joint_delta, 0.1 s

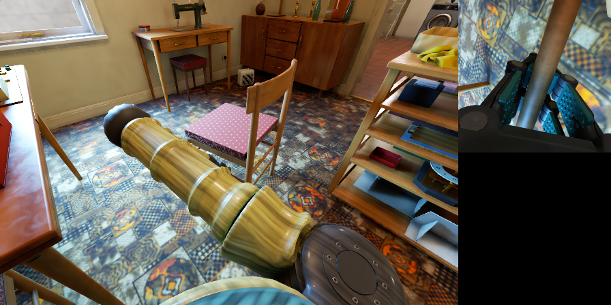R joints 98 -7 -38 95 17 -6 -26, 667 -615 249, -1 -59 -81, -15 80 -58, 12. Torso joints 219. Base. Head -46 40. Camera 111 -62 1077, 53 -55 -64, -72 -70 0

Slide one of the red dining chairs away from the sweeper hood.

R509504501500496494495488 B500500500
